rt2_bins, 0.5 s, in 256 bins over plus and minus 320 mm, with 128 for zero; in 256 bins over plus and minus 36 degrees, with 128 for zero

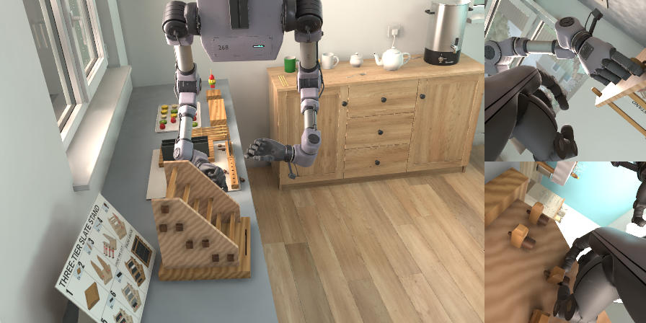R 282 -123 159, 99 -9 -9, 10 99 9, 10, tips 15 29 108, 22 63 110, 5 45 69, -12 42 61, -27 38 57. L 212 17 270, 73 -62 30, 64 77 2, 11, tips 15 -28 108, 22 -65 110, 5 -43 74, -11 -40 66, -27 -38 59. Base. Camera 1650 156 1083, -86 -10 -50, -8 99 -6

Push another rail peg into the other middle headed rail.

0 122 128 128 128 128 128 228 128 128 128 128 128 128 128 128 129 128 128 129 128 128 128 128 128 128 128 128 128 227 128 128 128 128 128 128 128 128 128 128 128 128 128 128 128 128 128 128
